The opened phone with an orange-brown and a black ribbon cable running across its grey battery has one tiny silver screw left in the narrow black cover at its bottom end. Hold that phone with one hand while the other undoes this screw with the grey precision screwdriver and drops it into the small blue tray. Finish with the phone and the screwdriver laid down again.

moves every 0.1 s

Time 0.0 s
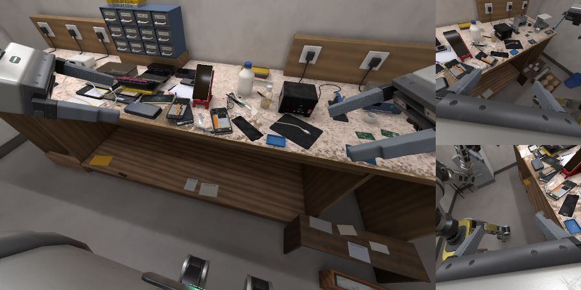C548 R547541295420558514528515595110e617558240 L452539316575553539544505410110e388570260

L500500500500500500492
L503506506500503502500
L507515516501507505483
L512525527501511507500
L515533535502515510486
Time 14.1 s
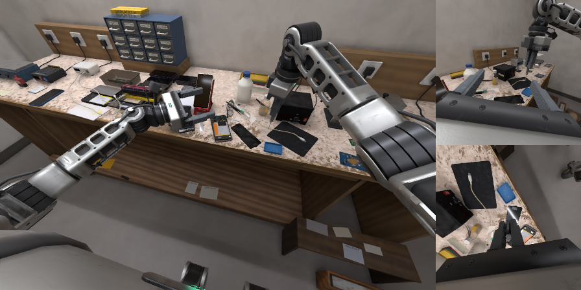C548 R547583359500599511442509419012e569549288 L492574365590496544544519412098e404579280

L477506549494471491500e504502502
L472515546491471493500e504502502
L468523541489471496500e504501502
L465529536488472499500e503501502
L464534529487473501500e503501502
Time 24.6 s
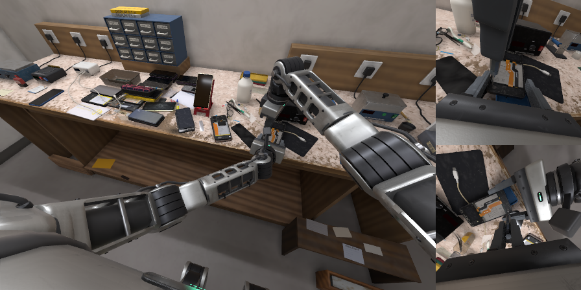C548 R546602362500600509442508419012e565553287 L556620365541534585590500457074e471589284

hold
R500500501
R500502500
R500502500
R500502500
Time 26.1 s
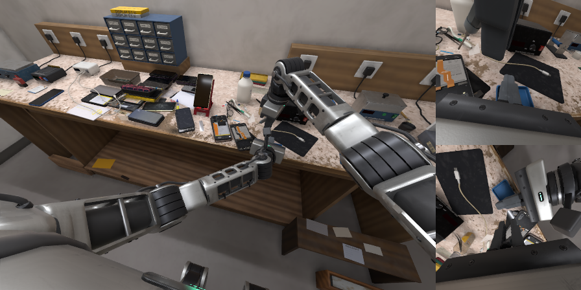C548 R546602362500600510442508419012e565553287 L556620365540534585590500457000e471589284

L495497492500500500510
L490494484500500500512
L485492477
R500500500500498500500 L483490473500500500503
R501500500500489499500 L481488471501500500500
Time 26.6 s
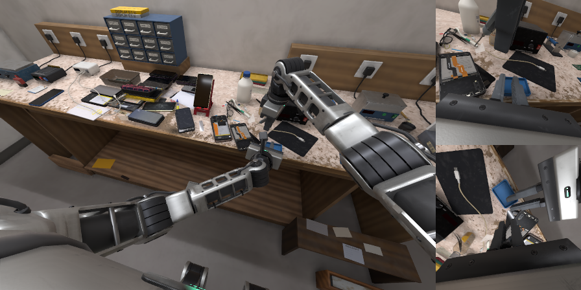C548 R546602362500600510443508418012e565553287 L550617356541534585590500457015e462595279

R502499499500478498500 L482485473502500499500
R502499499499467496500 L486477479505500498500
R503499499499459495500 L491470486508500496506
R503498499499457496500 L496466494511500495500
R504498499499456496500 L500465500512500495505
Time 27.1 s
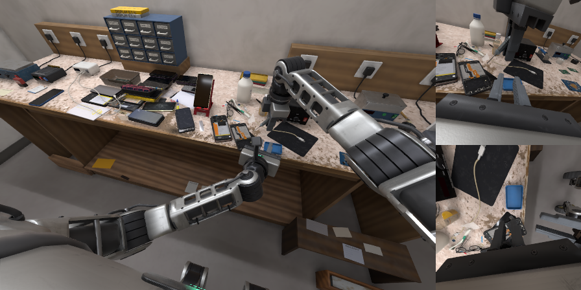C548 R548601362501600509502509400012e567551288 L543603346542522588590500457021e452598273

R503498499499456495500 L501470502511500495500
R503499499499456495500 L501476502508500496500
R503499499499456495500 L500487501505500498500
R504498499499457496500
R503498500499463496500 L500500500
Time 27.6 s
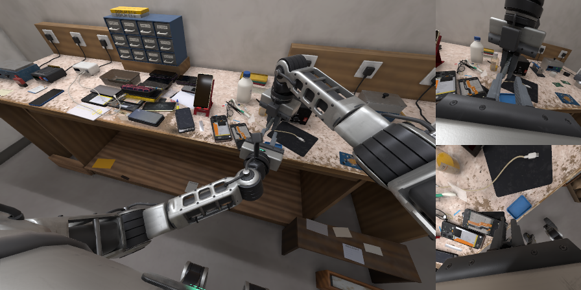C548 R550601361503600508575503434012e569549288 L543593347543509590590500457026e452598274

R502499500499472497500
R500500499499484498500
hold
R500500500500499500500
hold
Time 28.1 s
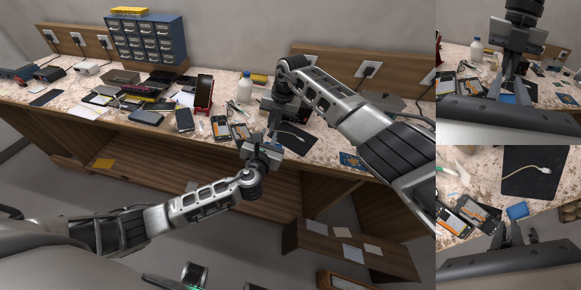C548 R550600361504600508590500457012e570548288 L543593347543509590590500457026e452598274

hold
L504501509
L507502517499500499497
L509502519
L508503516
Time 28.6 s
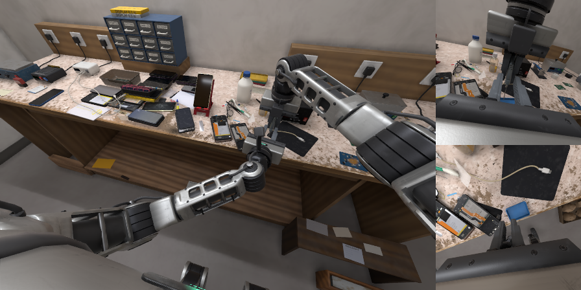C548 R550600361504600508590500457012e570548288 L546594353543509590590499457023e455597277

L506501514
L504501511
L503500506
L501500501
hold
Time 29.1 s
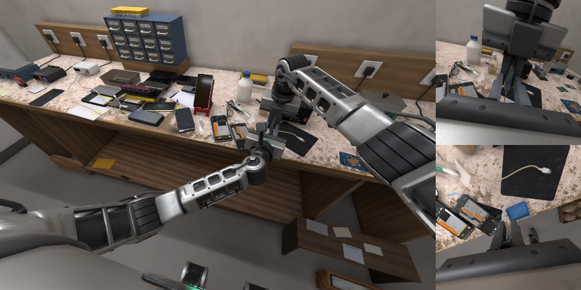C548 R550600361504600508590500457012e570548288 L548594357543509590590499457023e458595280

L500500500500500500477
L500500500
hold
hold
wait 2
R501500500500500500528
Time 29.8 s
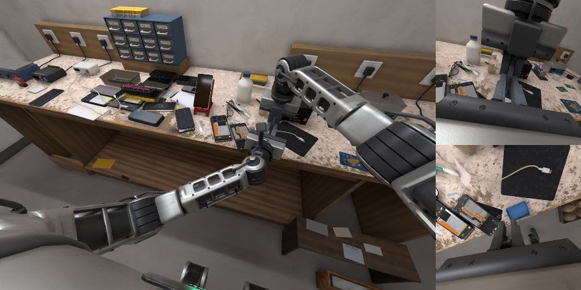C548 R550600361504600508590500457012e570548288 L548594357544509590590499456011e458595280

hold
hold
hold
R499499500500500500510
R499497500
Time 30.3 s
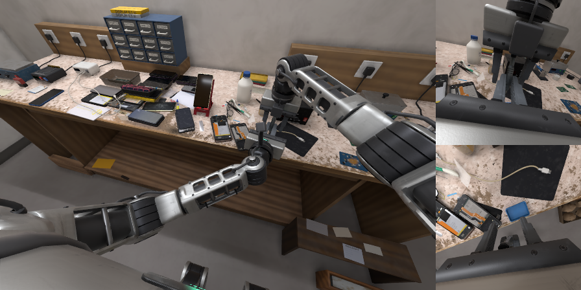C548 R550600361504600508590500457050e570548288 L548594357543509590590499457011e458595280

R499488499500500500510
R499475498e503494501
R499466497500500500510
R499463497
R499466498500500500510 L494502502497499501500
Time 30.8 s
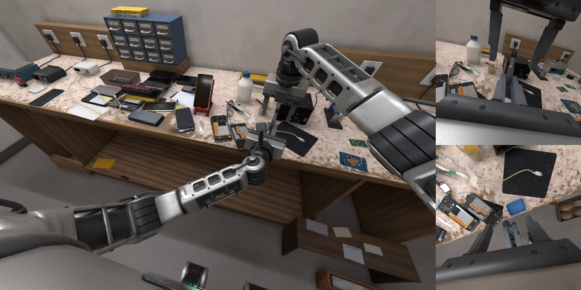C548 R550585360504600508590500457080e572544289 L548594357543509590590499457011e458595280

R499475498 L482505506492496502500
R499485499500500500510 L468509510485494504500
R500494499 L458512514480492505500
R500499500500500500508 L453512515478492505500
L452512514477491505500
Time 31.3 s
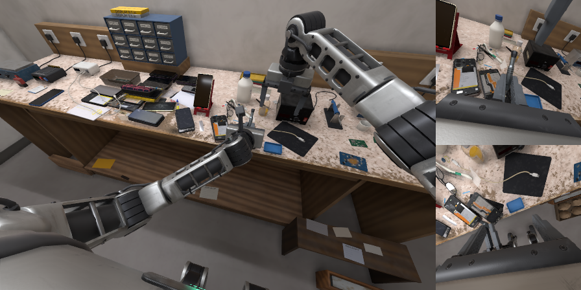C548 R550579359504600508590500457098e573540289 L528600364530541586595494470011e450594283

R497503501501498500500 L453513513477491506500e488494512
R493508501504493500500 L454515512477492506500e491493512
R489515501507489499500 L456517513477492505500
R486520502510486499500 L458519513478491505500
R484523502511484499500 L459520514478491505500
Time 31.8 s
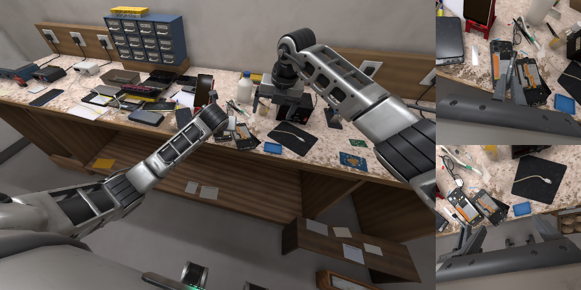C548 R544586360502598521597503474098e575546287 L503609371511576564599495488011e445590290

R483525502512484499500 L460521514479492505500
R483527503512484498500 L465521512481493504500
R484528503510486499500 L472521509484494504500
R485527502509487499500 L481520506489496503500
R487527502508489499500 L491517503
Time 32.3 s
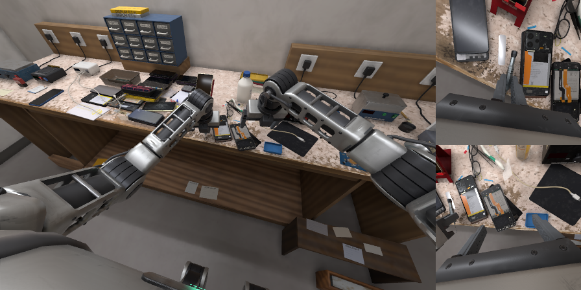C548 R535601361497592539600503502098e579557282 L488620376500592540600500499011e444583298

R488526502507490499500 L498513501
R488526501507490499500 L500511500
R490524501507491500500 L500507500500499500500
R492520501505492500500
R494513501503495500500 L500500500500500500500
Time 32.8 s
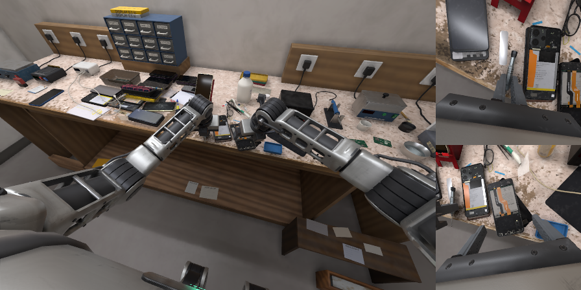C548 R530613362490587548598500518098e579564278 L488624376500592540600500500011e445584297

R497505500502498500500
R499501500
hold
hold
hold
R499507504500500500497 L500501500
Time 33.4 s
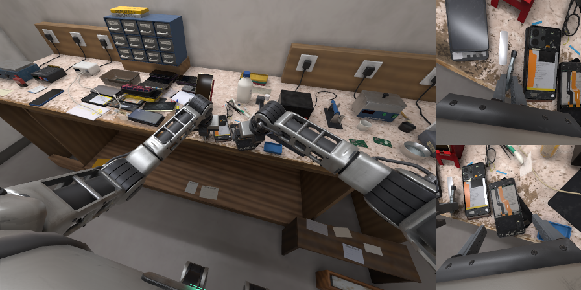C548 R529614362490586549598500519097e579565278 L488624376500592540600500500011e445584297

R498515507500500500496 L500503500
R498518507499501499500
R499516506 L501501500500500500510
R499513504
R500511501
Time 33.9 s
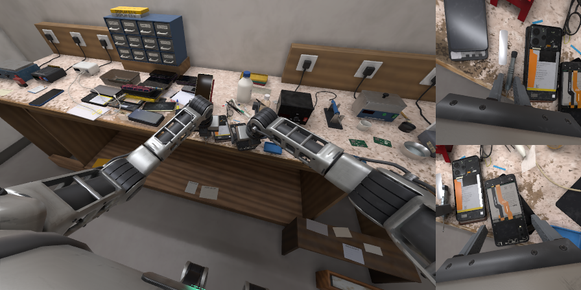C548 R528623366491587549598500518094e573567279 L488625376500592540600500500021e445584297

R500506500501500500497 Le503502498
R500502500500500500497
hold
hold
hold
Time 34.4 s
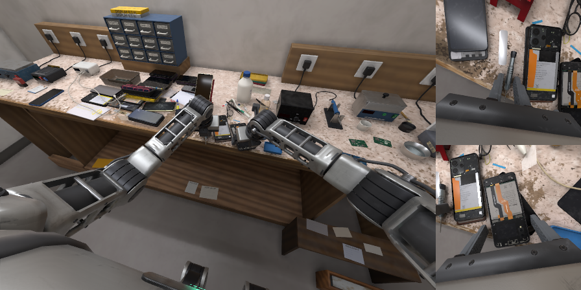C548 R528624366491587549598500518091e573567279 L488625376500592540600500500021e446584297

R500500500500500500460
R500500500500500500460
R500500500500500500490
R500500500500500500490
R500500500500500500490
hold
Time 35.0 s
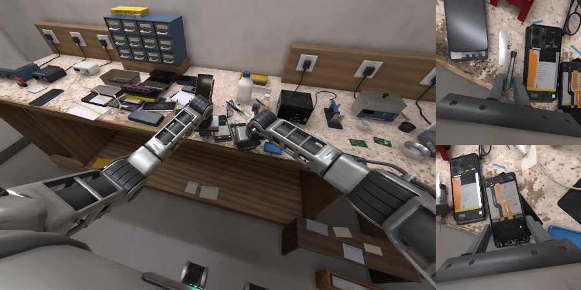C548 R528624366491587549598500518074e573567279 L488625376500592540600500500021e446584297

hold
R500493500 L500493499
R500486499 L500485499500500500503
R501481497 L500478497
R501481495 L500474495500500500516
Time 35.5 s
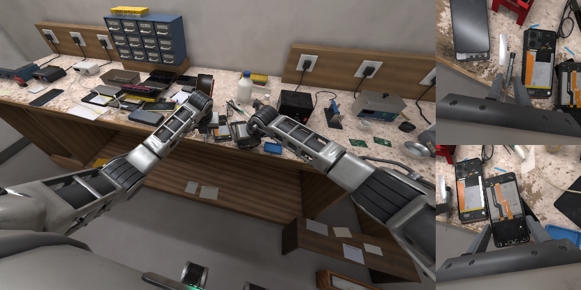C548 R529619365491587548598500518074e575566279 L488619375500592540600500500024e445584297

R501487497 L500471493
R500495499 L500471492
L500482495
L500494499
hold
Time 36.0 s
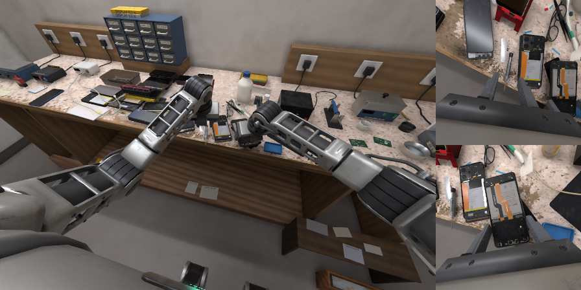C548 R529616364491587548598500518074e576565279 L488608373500592540600500500040e444582299

L500500500
R500500500501500500500
hold
hold
R502498499500495500500 L494504507506497500504
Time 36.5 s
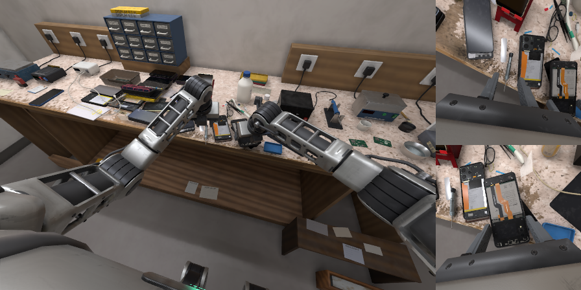C548 R529616364491587549598500519074e576565279 L488608373500591541600500500042e444582299

R504496498500490500500 L486508515514494499506
R507494498501487500500 L481511520520493498500
R508494497501485500500 L479509522524493497506e482515478
R508494497500483501500 L480504521526495496500e482515475
R508494496500483501500 L484498518527498496505
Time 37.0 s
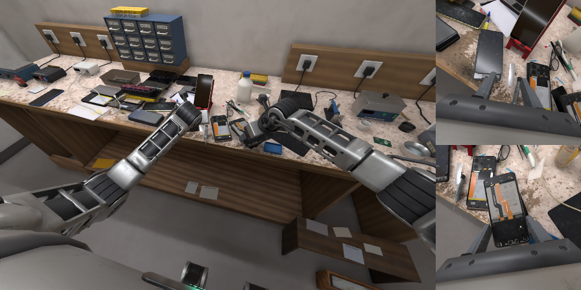C548 R533613362477587544589500546074e583563277 L477612384498567574599492510057e435589290

R509495496500483500500 L492492513527503496500
R509495496500483500500 L500487509527507495506
R509494496500483500500 L508483504525511494500
R509494496501483500500 L515480499523515495506
R509494496501483500500 L522478494521518495500
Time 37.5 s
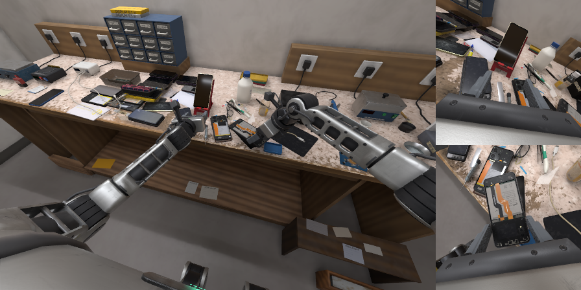C548 R537611360464586535570500572074e588561276 L481604386519527594597483485069e426593279

R508495495500483500500 L528478489518520495504
R509494495500483500500 L533479485516522496500
R509494495500482500500 L535480481514524497500
R509495496500482500500 L536482478511525498500
R509495495500483500500 L537485476509526500508
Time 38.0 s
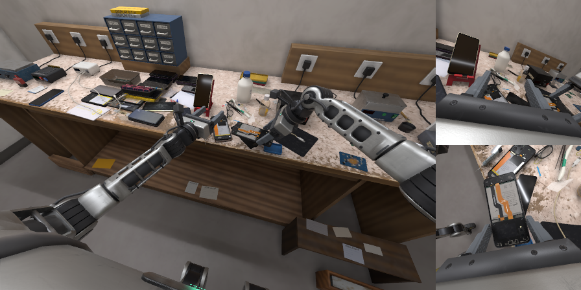C548 R542608357455587521542500591074e589558277 L499593376559501581580486442081e421592276

R510494495501483500500 L537488474508527502500
R510494495501483500500 L535492472506527503505
R509495495500483500500 L532496471503527506500
R509494495500483500500 L529500471502526509506
R510494495500483500500 L523505473500525512500
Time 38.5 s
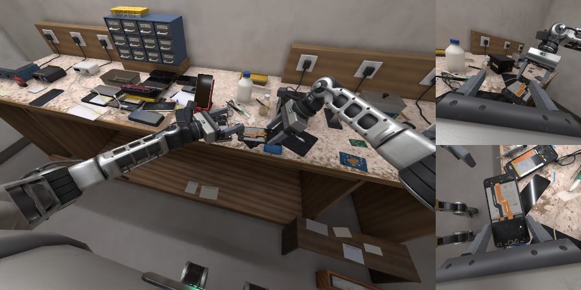C548 R548605355450587506511500599074e587554280 L517591361590504542543499410092e413580289

R510495495500483500500 L518510475498523514500
R508496496500486500500 L511513479497520516500
R506496497500489500500 L505515482496518518506
R504498498500494500500 L501514488496514516500e504462526
L499511492497510513500e506471519
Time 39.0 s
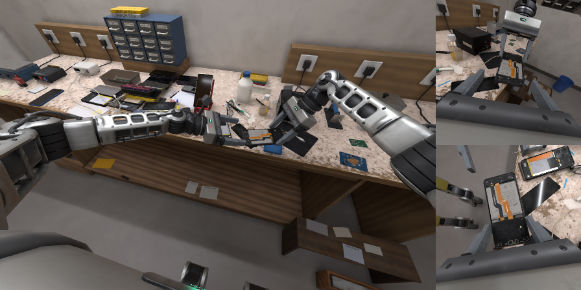C548 R551603353450587496491500600074e583550283 L521598351594533510511500401098e412559306

L499506495499505508500
R500499500500500500500 L500502498500502503500
hold
hold
hold
